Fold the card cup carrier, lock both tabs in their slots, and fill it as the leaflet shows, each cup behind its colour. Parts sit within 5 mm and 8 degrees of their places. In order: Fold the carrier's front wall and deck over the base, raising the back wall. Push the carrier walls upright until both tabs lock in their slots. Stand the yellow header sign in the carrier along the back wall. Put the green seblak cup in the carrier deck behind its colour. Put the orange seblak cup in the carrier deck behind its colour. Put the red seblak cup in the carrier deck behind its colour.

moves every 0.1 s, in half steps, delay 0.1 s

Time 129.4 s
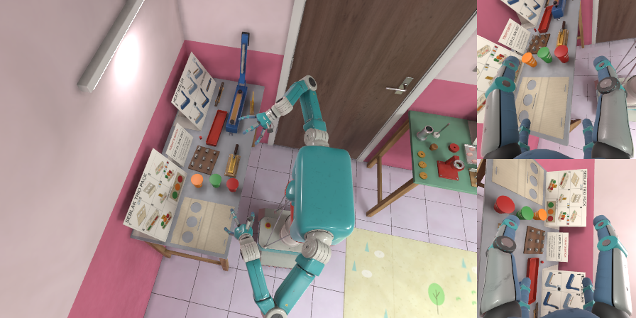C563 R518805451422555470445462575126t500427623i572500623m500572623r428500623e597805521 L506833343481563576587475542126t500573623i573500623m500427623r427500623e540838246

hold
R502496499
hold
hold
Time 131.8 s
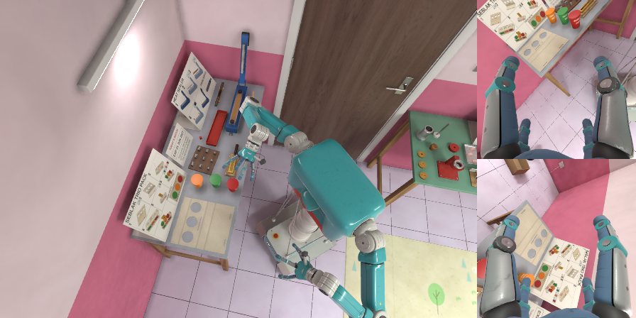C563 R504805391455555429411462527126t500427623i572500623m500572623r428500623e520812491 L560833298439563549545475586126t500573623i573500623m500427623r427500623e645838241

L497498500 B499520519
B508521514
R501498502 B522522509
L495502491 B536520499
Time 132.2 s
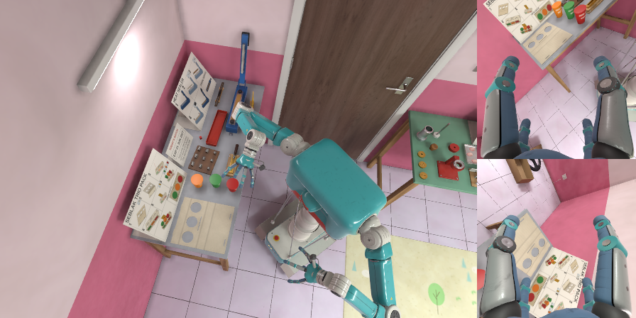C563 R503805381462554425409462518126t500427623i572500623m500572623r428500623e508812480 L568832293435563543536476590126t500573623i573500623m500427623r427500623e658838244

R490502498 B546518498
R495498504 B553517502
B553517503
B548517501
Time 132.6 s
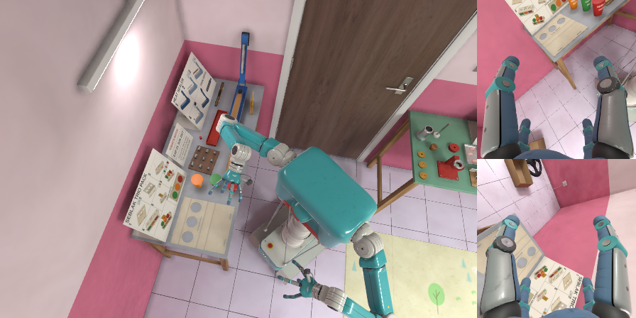C563 R487805361467555423408462512126t500427623i572500623m500572623r428500623e487812462 L557833277432563539530475592126t500573623i573500623m500427623r427500623e651838235

B540517497
B526518489
B510518481
L507494508 B501519470
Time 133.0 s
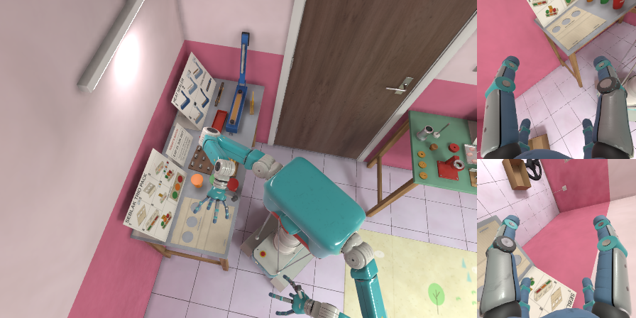C563 R474806343472555421408462506126t500427623i572500623m500572623r428500623e469812444 L548833264430563535525475594126t500573623i573500623m500427623r427500623e645838228

B498517474
B497516471
B497516459
R503498503 B496514451
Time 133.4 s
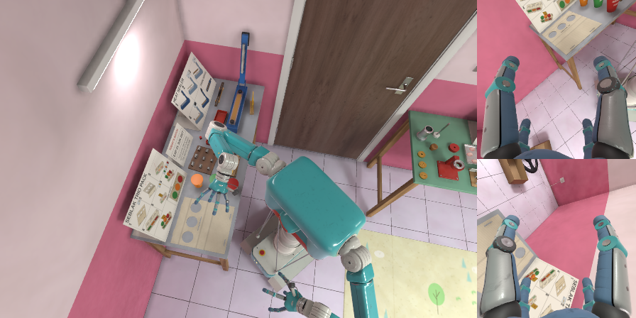C563 R475805354464555424409462516126t500427623i572500623m500572623r428500623e478812455 L541833268434563541534475591126t500573623i573500623m500427623r427500623e633838222

L498498501 B495513444
R500498503 B495511438
B495509433
B495508428
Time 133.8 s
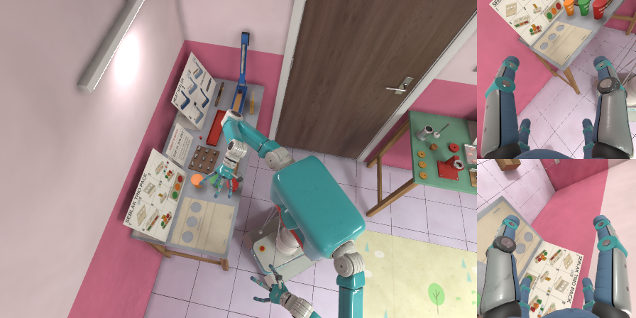C563 R478805372453555431412462529126t500427623i572500623m500572623r428500623e500813473 L530833277441563551547475585126t500573623i573500623m500427623r427500623e611838217

B495506426
B496503428
B497502431
B498500434
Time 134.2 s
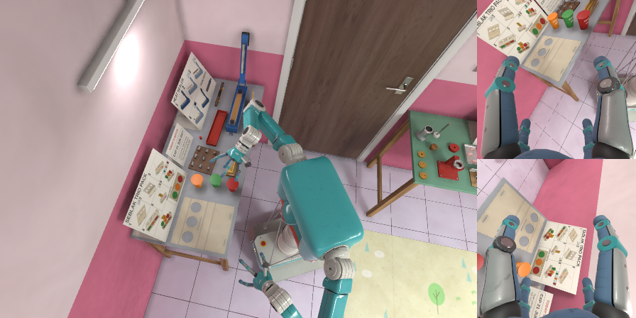C563 R489805398438555444422462549126t500427623i572500623m500572623r428500623e531813490 L517833293455563564566475571126t500573623i573500623m500427623r427500623e584838216

L500498500 B499499440
B500497450
B500496459
B500495472
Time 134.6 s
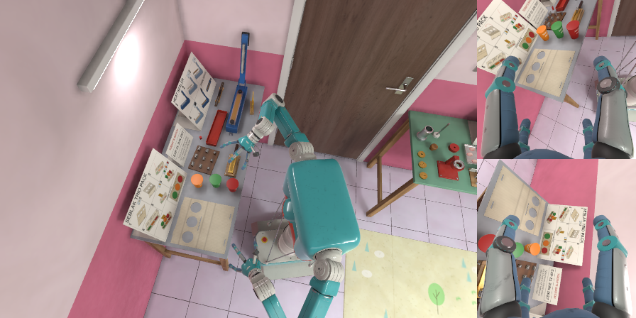C563 R499805415429555455431462562126t500427623i572500623m500572623r428500623e556813498 L508833307466563570577475559126t500573623i573500623m500427623r427500623e561838219

R499498498 L502498499 B500493485
L503498497
hold
R504496499
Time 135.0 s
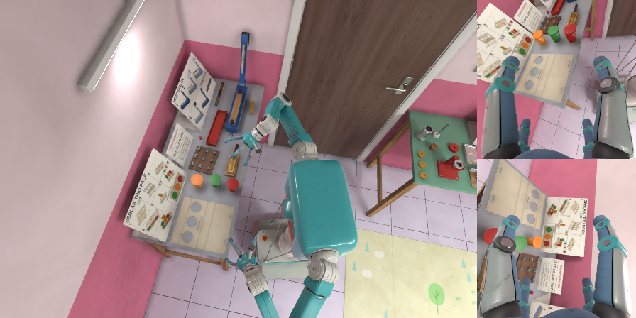C563 R501806420427555459435462566126t500427623i572500623m500572623r428500623e563812500 L506833311470563572580475555126t500573623i573500623m500427623r427500623e554838220

hold
hold
hold
hold
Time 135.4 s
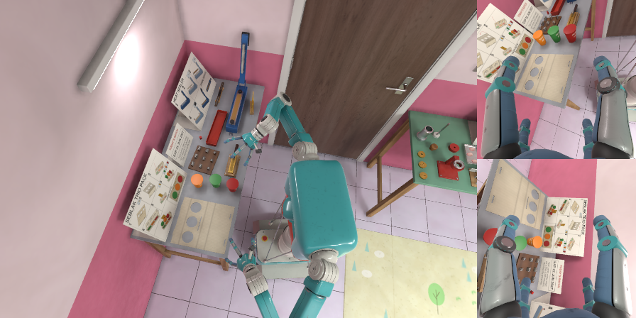C563 R501805419427555459435462566126t500427623i572500623m500572623r428500623e563812500 L505833311470563572580475555126t500573623i573500623m500427623r427500623e554838220

B500500500
Re512486505
Re532464509
Re543450510
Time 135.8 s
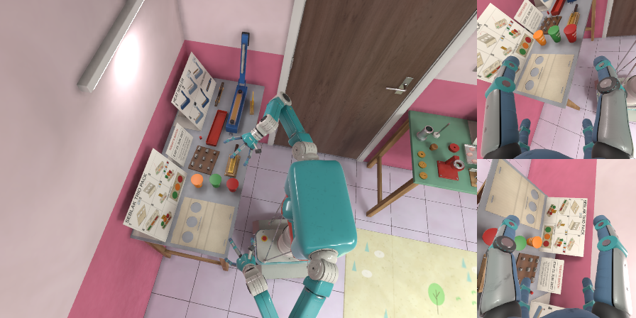C563 R501805419427555459435462566126t500427623i572500623m500572623r428500623e564811500 L505833311470563572580475555126t500573623i573500623m500427623r427500623e553838220

Re546446507
Re544444501
Re534456499
hold
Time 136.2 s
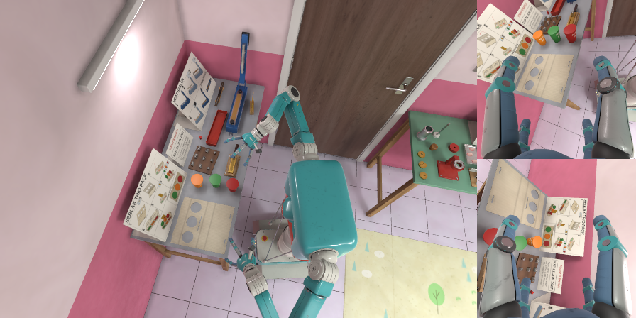C563 R501805419427555459435462566126t500427623i572500623m500572623r428500623e573799501 L505833311470563572580475555126t500573623i573500623m500427623r427500623e554838220

hold
hold
hold
R503502500
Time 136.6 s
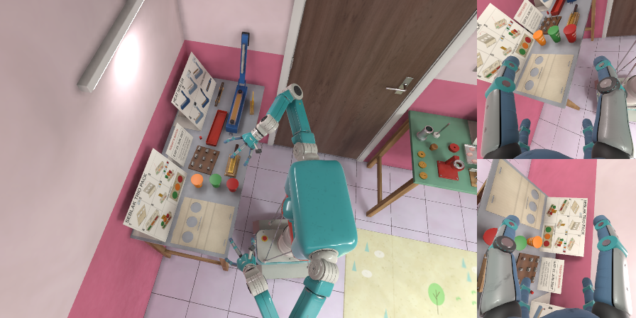C563 R501805419427555459435462566126t500427623i572500623m500572623r428500623e575797501 L506833311470563572580475555126t500573623i573500623m500427623r427500623e554838220

R503510500e498514501 L503496500e494504500
R500518500e497524500 L500496500e489508499
R500524500e494534500 L500496500e484510500
R500528500e493540501 L500494500e484512500
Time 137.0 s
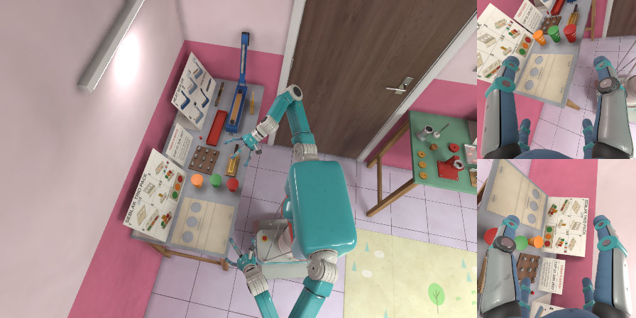C563 R501808419427555459435462566126t500427623i572500623m500572623r428500623e575800501 L506833311470563572580475555126t500573623i573500623m500427623r427500623e553839220

R501532502e493544501 Le483512502
R501534502e493546501 Le482512500
R502538499e492548499 Le480514502
R502538499e492548499 Le480516502
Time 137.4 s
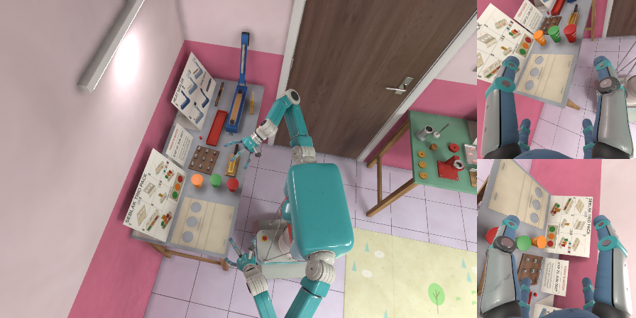C563 R501815420427555459435462566126t500427623i572500623m500572623r428500623e574809501 L506833311470563572580475555126t500573623i573500623m500427623r427500623e549842220

R500534500e492548499 Le480516502
R501532502e492544499 Le481514503
R501528502e493540501 Le486512502
R503524500e494532500 L500498500e489510502
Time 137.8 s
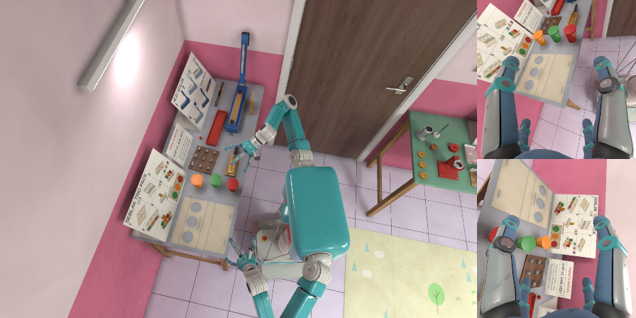C563 R501824419427555459435462566126t500427623i572500623m500572623r428500623e572820501 L506833311470563572580475555126t500573623i573500623m500427623r427500623e545845221

R502516499e494526500 Le492510499
R502508499e494518500 L502500499
hold
hold
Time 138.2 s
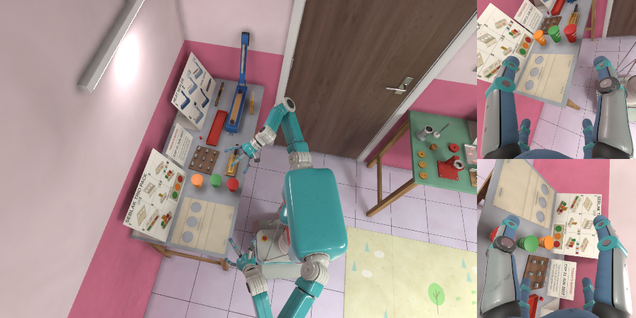C563 R501828419427555459435462566126t500427623i572500623m500572623r428500623e571825501 L505833311470563572580475555126t500573623i573500623m500427623r427500623e543846221

hold
L501500502
hold
R500500497 Lt500496500i496500500m500504500r504500500
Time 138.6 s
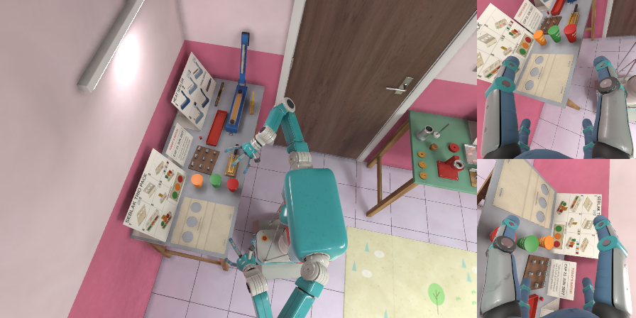C563 R501828419427555459435462566126t500427623i572500623m500572623r428500623e571825501 L506833311470563572580475555126t500573623i573500623m500427623r427500623e543846221

R492506488499498498500e513464497 L496500501502494499500t500488500i488500500m500512500r512500500
R481512479499498496500e512434489 L490500498502490496500t500488500i488500500m500512500r512500500
R476514476499500496500e489448488 L489502496502488496500t500490500i489500500m500511500r511500500
R475512477497498497500e461496492 L487502498502488496500t500493500i489500500m500511500r511500500
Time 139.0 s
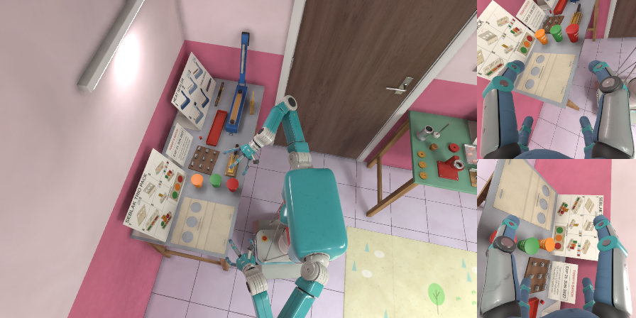C563 R499830417428556458434463565126t500427623i572500623m500572623r428500623e572818500 L504833311468563571578474557112t500563623i563500624m500437624r437500624e543846221

R476514476e442524492 L487502501502488496500t500495500i489500500m500511500r511500500
R464524462498498494500e406554484 L482504497502482493500t500495500i496500500m500504500r504500500
R447534443495496491500e378570464 L475506496502472490500t500495500i496500500m500504500r504500500
R435542432495494488500 L466508498504466489500t500501500
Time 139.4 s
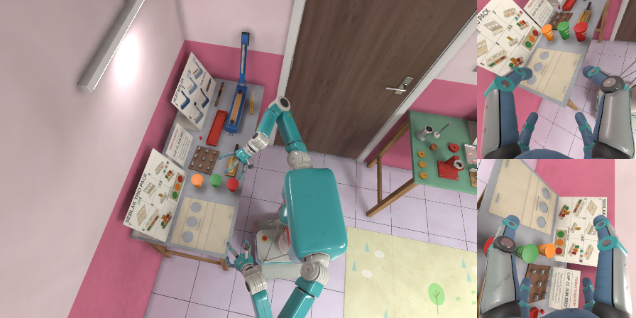C563 R493834411430557456432466565126t500427623i572500623m500572623r428500623e559822498 L501834310464563568570470565094t500555624i552500623m500448623r448500623e543845221

R434544431496494490500 L466508498504466489500t500496500i485500499m500515499r515500499
R436542431495496491500 L469508495504468489500t500499500i498500500m500502500r502500500
R435542429495496491500 L468508497504466489500t500494500i494500500m500506500r506500500
R434544431495496491500 L466510498504466489500t500498500i506500500m500494500r494500500
